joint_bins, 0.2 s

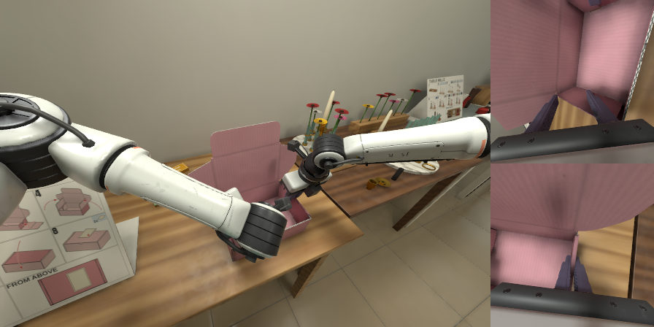R joints 111 49 -125 113 -99 56 51, 493 -219 46, 29 7 -95, 24 -97 0, 8. L joints 103 -3 -111 111 -117 94 55, 442 -3 82, 64 21 -74, -63 -40 -66, 71. Torso joints 310. Camera 155 -14 491, 78 -12 -62, -16 -99 0

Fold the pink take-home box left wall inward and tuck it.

128 128 128 128 128 128 128 10 128 128 126 127 128 126 120 140 128
